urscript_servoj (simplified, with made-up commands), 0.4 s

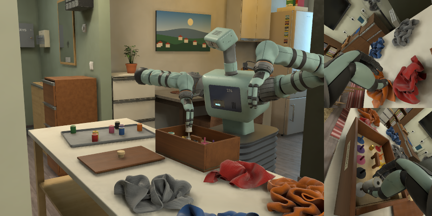R joints 103 49 -74 126 88 -78 83, 429 22 118, 0 0 -100, 71 71 0, 21, tips 13 22 104, 18 55 105, 3 56 106. L joints 111 102 -75 110 113 -93 79, 520 387 261, 0 0 -100, -96 -28 0, 21, tips 12 -23 104, 18 -56 105, 3 -56 105. Torso joints 163. Base. Camera 1515 947 442, -69 -70 -17, -71 70 0
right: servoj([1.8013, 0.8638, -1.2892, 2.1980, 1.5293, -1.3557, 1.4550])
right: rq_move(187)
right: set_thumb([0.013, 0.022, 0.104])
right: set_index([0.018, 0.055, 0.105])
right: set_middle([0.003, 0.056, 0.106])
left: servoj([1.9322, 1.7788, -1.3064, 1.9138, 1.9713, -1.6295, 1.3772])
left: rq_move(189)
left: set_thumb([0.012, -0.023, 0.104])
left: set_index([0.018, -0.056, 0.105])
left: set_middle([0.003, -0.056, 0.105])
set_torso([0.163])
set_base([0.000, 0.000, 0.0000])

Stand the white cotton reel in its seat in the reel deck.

right: servoj([1.7970, 0.8529, -1.3020, 2.2102, 1.4956, -1.3690, 1.4802])
right: rq_move(236)
right: set_thumb([0.013, 0.031, 0.102])
right: set_index([0.018, 0.050, 0.104])
right: set_middle([0.003, 0.051, 0.104])
left: rq_move(188)
left: set_thumb([0.013, -0.023, 0.104])
set_base([0.000, 0.000, 0.0001])
